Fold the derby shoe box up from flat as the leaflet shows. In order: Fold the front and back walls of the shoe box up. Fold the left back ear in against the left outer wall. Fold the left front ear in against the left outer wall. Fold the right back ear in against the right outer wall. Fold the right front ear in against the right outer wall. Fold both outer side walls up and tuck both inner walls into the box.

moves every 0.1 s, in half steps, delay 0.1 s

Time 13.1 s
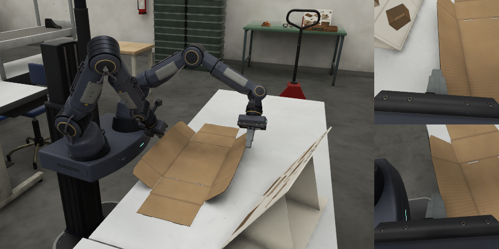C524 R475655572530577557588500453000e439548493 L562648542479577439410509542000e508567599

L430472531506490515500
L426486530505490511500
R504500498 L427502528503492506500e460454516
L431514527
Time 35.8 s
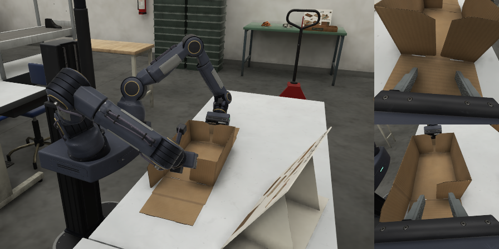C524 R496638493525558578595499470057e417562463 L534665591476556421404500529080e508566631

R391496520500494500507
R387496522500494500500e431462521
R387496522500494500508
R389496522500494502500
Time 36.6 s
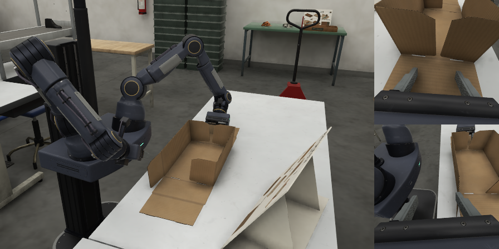C524 R452637501520557579597499476080e393545478 L534665591476556421404500529080e508566631

R492574499
R521596492
R529594489
R550556485500502500500e534558447
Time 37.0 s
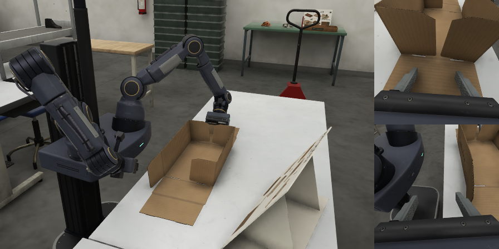C524 R453654500518557580598500478080e399556464 L534665590476556421404500529080e508566631

R570516481498504500500e533536471
R582494483498506500500e536522484
R583492491498506500500
R579494511500508500500
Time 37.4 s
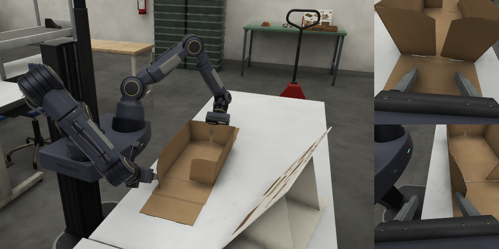C524 R469656497521557579597500475080e407563460 L534665591476556421404500529080e508566631

R575492532500508500500
R560492555500508500500
R547496571500508500492
R527498583500508498500
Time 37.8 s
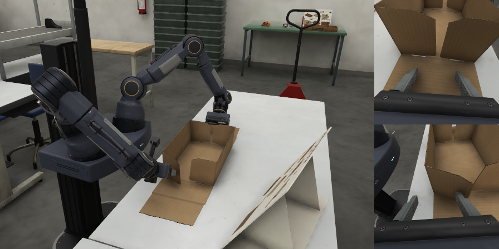C524 R482655506525557578595500470080e414564460 L534665591476556421404500529080e508566631

R515500584500508498460
R513504584498504500460
R516508578500498500460
R511506549500498500460
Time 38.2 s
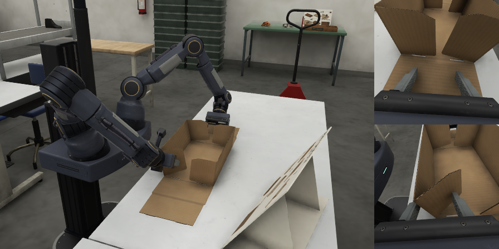C524 R486656523527558577594500467051e420564462 L534665591476556421404500529080e508566631

R502502518500500500462
R498498500
R498496496
R498496496
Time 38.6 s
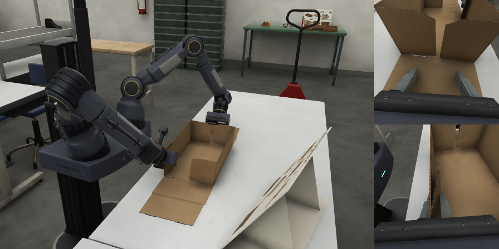C524 R486656525527558577594500467013e421564462 L534665591476556421404500529080e508566631

hold
R498498498
R498498498
hold
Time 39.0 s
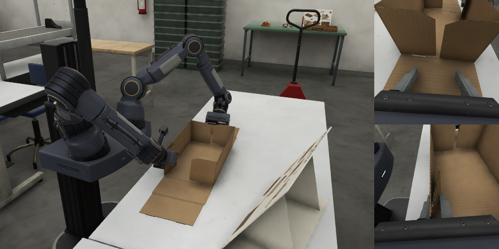C524 R486656525527558577594500467013e421564462 L534665591476556421404500529080e508566631

R498498500
hold
hold
R486474466500498500517
R475448431e442464514
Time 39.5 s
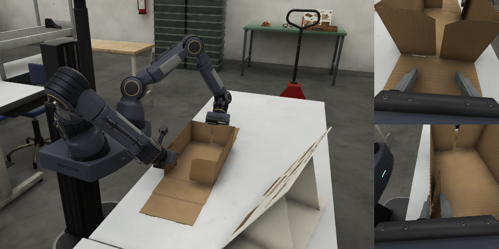C524 R486654523527557577595500468013e419563462 L534665591476556421404500529080e508566631

R467434412
R469438416500502500528 L499506506504498498500
R482456428497512508500 L507486527512488503500
R494476441492522515513 L517466548519476506503
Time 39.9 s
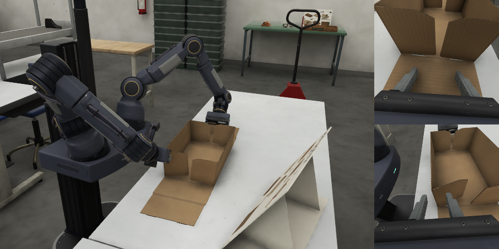C524 R480642505528559576593501464041e406554467 L535665593478558422403498526080e506564632

R499490450488528519500 L521466552523472509500
R499492450488530521511 L519482546523470509505
R502494448488530521500 L519494544523470509500
R501494450488530521512 L518496542521470508505
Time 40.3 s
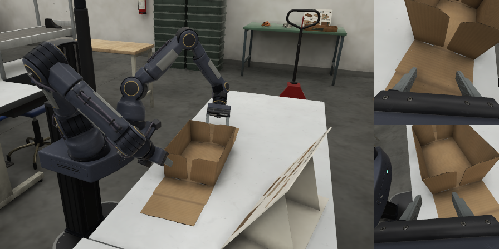C524 R481641495534569564583510445064e404549473 L539660603490569429401490504085e500557632

R499494450488530521500 L519496544523470511500
R499492450488530521511 L517496544523470511500
R499494450488530521500 L517496544521472508500
R499494450488532521511 L517498546521472508504
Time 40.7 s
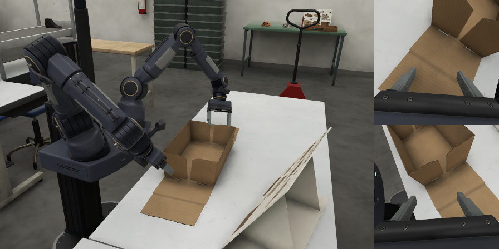C524 R481639484535579550567516428087e403545478 L543659612499579439403484481088e496553630

R497492449488530521500 L517496546521470508500
R498492447488530521508 L517494546523470509503e495490475
R498500447488530521500 L517496544523472509500
R500508444488532521500 L517496544523470511500
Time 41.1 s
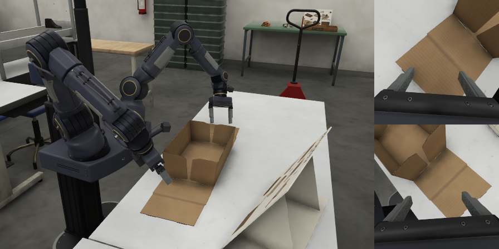C524 R481638473531588536547518414107e404543481 L547659621505588453410483459095e495551626

R502518440488530521500 L515496546523470511500
R503526438488530521500 L515494546521472508504
R503532434488530521500 L515494546523472509500
R503532434486532521500 L515494546523470509503
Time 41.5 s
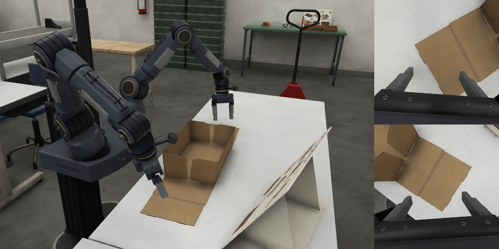C524 R482643460524595522524516404107e410545479 L550658631506595469423485438099e495550621

R501532436486530521500 L515494546523470509500
R501530436488530521500 L513494546521470508500
R501532436488530521500e548526483 L513494546521470510500
R503532434488530521500 L513494548523470511504
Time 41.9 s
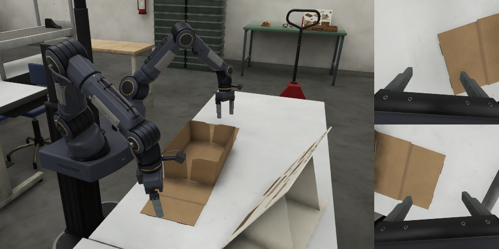C524 R482650447512599509500509400107e420549477 L554657640505599485439491421102e498553615

R501530436488530521500 L513494546523472509500
R500528442488528519500 L512494541521474508500
R500518464491518513500 L507496529513482505500
R500506486
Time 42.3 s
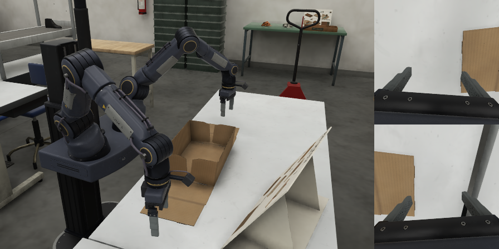C524 R483656435500600501481501402107e429555475 L557656648500600499454500411106e502557609

hold
hold
R498520504 L498520496
R499542506500502498500 L497542492
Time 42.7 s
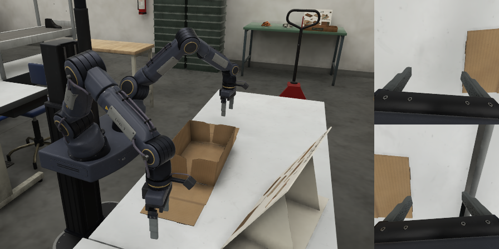C524 R483657435500600500481500402107e430555475 L556657648500600500455500411106e502558609

R499552508 L497552492
R497546506 L499546494
R498534504 L498534496
R498524502 L498524498
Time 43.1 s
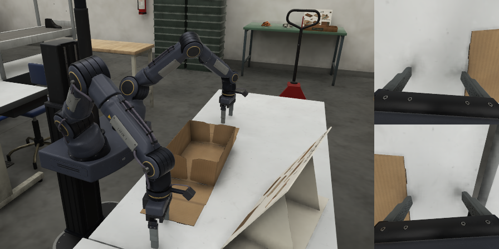C524 R483667436500600500480500402107e433559473 L556667647500600500455500411106e506562609

L498512500
R498504502
R498504502
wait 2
R499502506 L496502496
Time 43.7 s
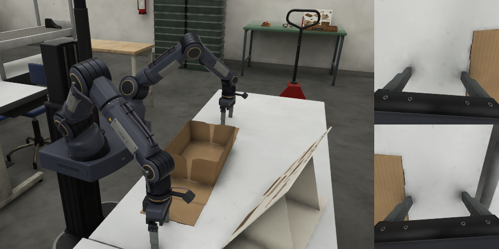C524 R483668436501600500480500402106e434559472 L556668646500600500455500411105e506562609

R501500512 L495500489
R502500516 L494500485
R504498515500500498500 L495500487498502498500
R503496510497500488500 L495498491493502489500
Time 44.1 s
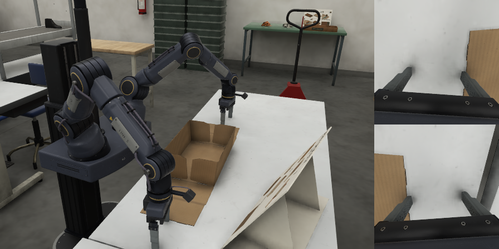C524 R483668437501600499480499402105e434559473 L556668645501600500454500411104e505562608

R503494510497498474500 L497494494486500476500
R503492508496498463500 L497492494481500468500
R503488508494500461500 L497488494480500466500
R503484508494500461500 L497486492480502466500
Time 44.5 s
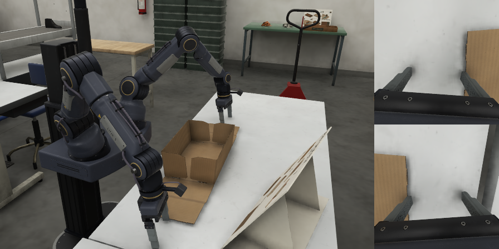C524 R483667437522597495480499402106e424554473 L556666645520597491455501411105e499554618

R503480510494498459500 L497482490480502466500
R505478513494498461500 L497478488479502468500
R505478513496498465500 L496476485483502470500
R507484513498498478500 L496484485488502481500
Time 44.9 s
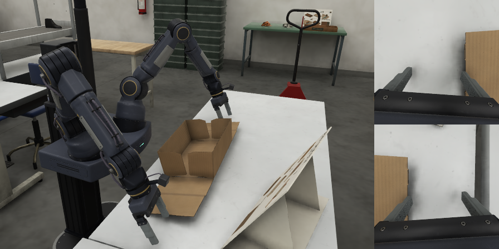C524 R483663438546588489480499402105e411552470 L556663645542588480455502411104e490548633

hold
hold
hold
R502498514
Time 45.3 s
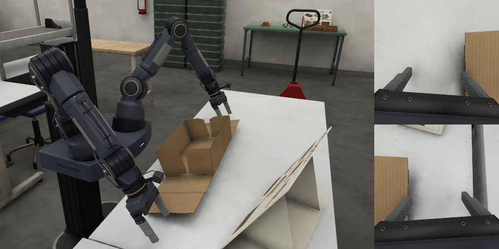C524 R484662437549586489479499402105e409553469 L556662645545587479455502411104e489547635

Le505502490
Le511504477
Le516506464
Le521508458
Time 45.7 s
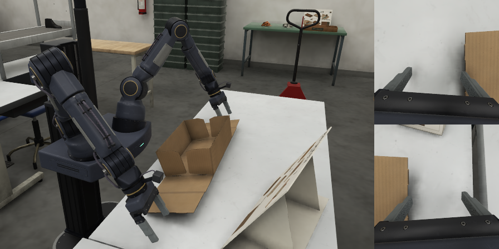C524 R483662437549586489479499402105e409553469 L556662645545587479455502410104e490548632

Le523510454
Le523512452
R504490517502498496500 L496488483494502497500e511506457
R507460527499502488500 L491458475491498491500e474478481
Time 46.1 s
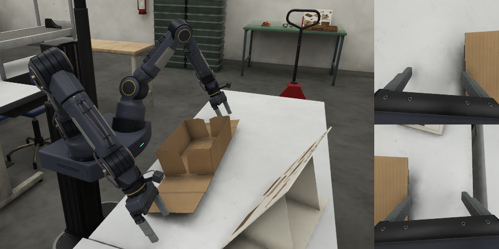C524 R484661437549586488479499402105e408552470 L556661645546586479456502410104e494549623

R508428541498506482500 L484430464490494485500e433452503
R508416557501510486500 L475418451491490489500e412440497
R510416559503514494500 L473418451494486495500e403444488
R512422556502512498500 L475424451496488500500e407454488
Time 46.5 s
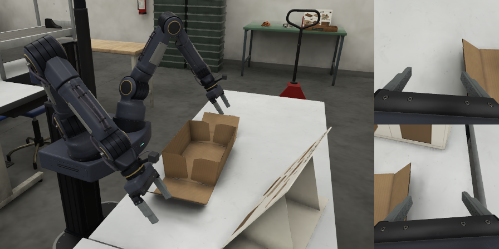C524 R485646446555582483471500404106e403543481 L552646637554582480463501407105e478539622

R514428556500508500500 L477430449498492500500e411464486
R516434560 L476434443
R519440562 L476440439
R518456554 L480452444e448486456
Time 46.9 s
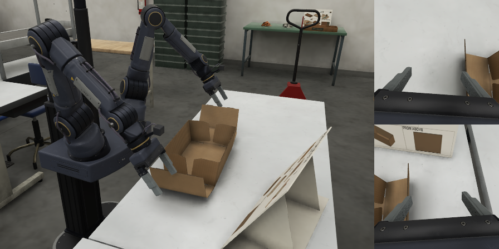C524 R488632458554582481467500406106e400536494 L547633626555582481467500406105e461532617

R515470544 L485468454e462492460
R512480539 L486478462e472496465
R512480539 L486480466e474498463
R513480544 L484480460e472500459
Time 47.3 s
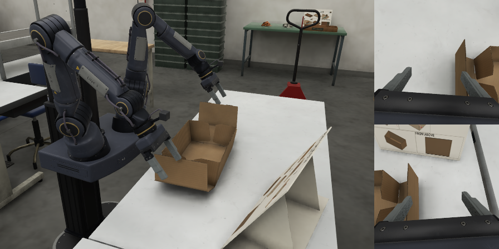C524 R491627466554582481467500406106e400534501 L544627618555582481467500406105e454531609

R517480550 L481482452e469502452
R518482556500500500500 L480482446e465506448
R521482565502500500500 L476484439e462508446
R526486577502500498500 L472486425496500502500e456512445
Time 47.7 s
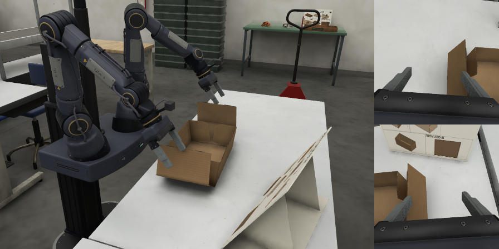C524 R495624477554582481467500406106e403531512 L540624607555582481467500406105e446532598

R529492590506500497500 L469492414494500503500e455512451
R530502594511500495500e529498567 L466502408489500505500e462510464
R531516590517500494500e531500550 L467516412483500506500e479504486
R531530590521498492500e534504524 L467532412477500508500
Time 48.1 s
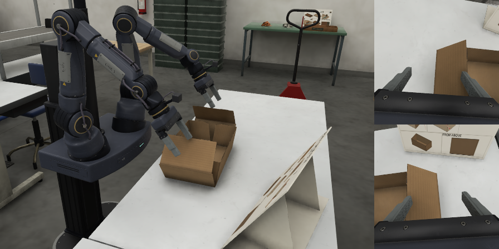C524 R502624495557581487467508406106e409530526 L534624588552582475467492406105e439534590

R525544581525498493500e535506490 L470546422475502509500
R521554567525498491500e540508460 L477554435475502507500
R517556550523500492468e539512436 L481556452477500508468
R509542531519500496500e527512435 L487540470483500508500
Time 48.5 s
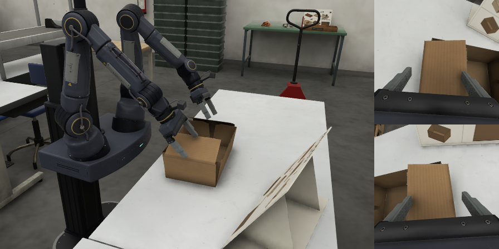C524 R507635509561579500468525409107e417532520 L529635574547579461468474409106e447532599

R502522514512498499500 L493522487489502507500
R498506504506498499500
hold
L498500502
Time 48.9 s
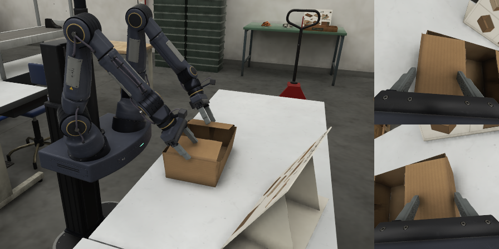C524 R507638511562578505469531410075e419533513 L529638573545579457468469410074e452532602

hold
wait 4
L498500500
hold
hold
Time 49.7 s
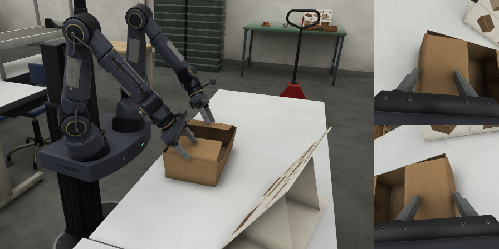C524 R507638511562578505469531410075e419533513 L529638573545579457468469410074e452532601

L498500502
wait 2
Le510496523
Le517494550
Le519496562
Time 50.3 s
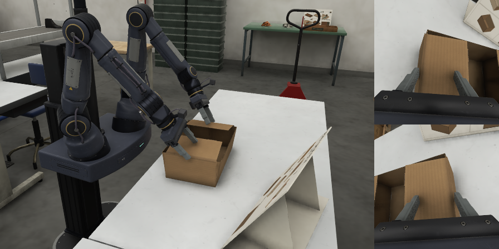C524 R507638511562578505469531410075e419533513 L528638573545579457468469410074e453531606

Le518500558
Le517502550
R498504502498500504500 L498504500504500500500e512502521
R500514504489498511500 L498512498516502500500e498502464
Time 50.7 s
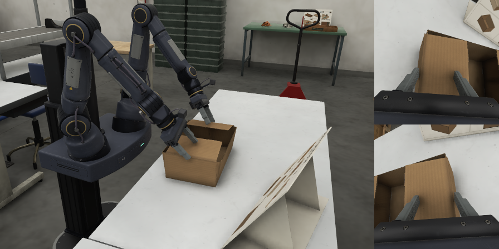C524 R507638511561579505468530410075e419533514 L528638573545579458469470410074e456531616

R500522504480498516500 L498522498526502501500e484504406
R500526502476498520500 L498526498532502501500e473514372
R500530500475498523500 L498528498534502504500
R500530500477498526500e552540630 L498530500534502506500
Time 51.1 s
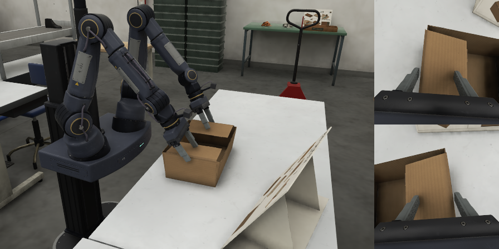C524 R507643512550587494467512406074e428536535 L528644572543587474467488406074e452534594

R498526500479498524500e544544615 L500526502529500507500
Re525530565 L500514502518500504500
L498502500
hold
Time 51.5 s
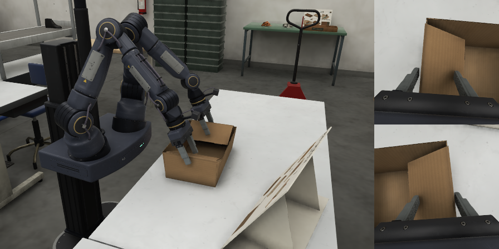C524 R507647511540590486467500406075e434542550 L529647572540591486467500406074e448540578

hold
hold
Le507496511
Le512490521
R500500502500500502500 L498500502e514490524
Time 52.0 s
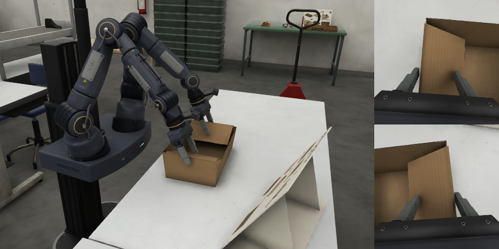C524 R507647511541590486467500406074e434541550 L528647572540591486467500406074e449539580

R500514500503500510500 L500514502503500510500e523506496
R498532498508500523486 L500532502508500523486e539522472
R497544494509500529500 L502542504511500529500e552528467
R495542493509500529462 L499542506511500527462e557526476
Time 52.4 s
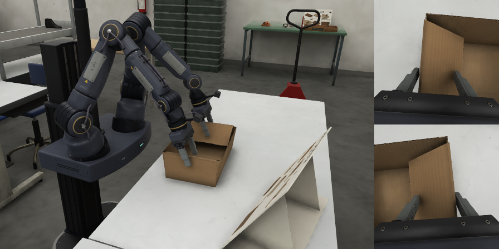C524 R507651511531595489467500406074e441546551 L529651572530595489467500406074e456542578

R491536489509502527500 L500536514511500527500e556528480
R490532483509500527490 L504530521509500527460e554530480
R490528479511500527490 L506526523509500527490
R490528477509500527473 L506524521509500527490
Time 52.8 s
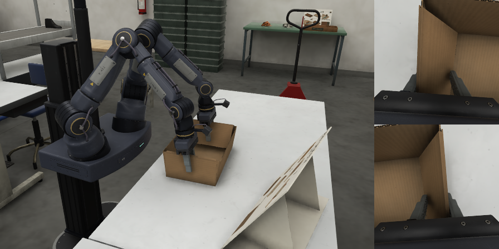C524 R506658509511599496467500406037e451552548 L529658576511599496467500405042e467548573

R490520477506500519500 L504514521508502519490
R492506483501500508463 L504506521503500506473
R493498487 L502496514
R493492487 L502490514
